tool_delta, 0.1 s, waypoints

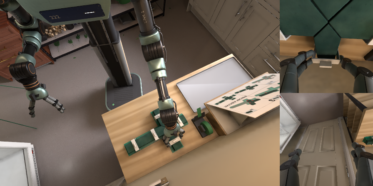R -532 698 180, 6 80 -60, 98 8 20, 126, tips 0 -75 146, 12 74 147, -12 74 147. L 135 885 48, 22 87 -43, 89 0 46, 60, tips 0 38 145, 12 -40 146, -12 -40 146. Base. Camera 943, -7 93 36, 100 7 0

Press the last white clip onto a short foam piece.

R500500500i500500500m500500500 L500500499500500500485t500467489i500528494m500528494 B500501500
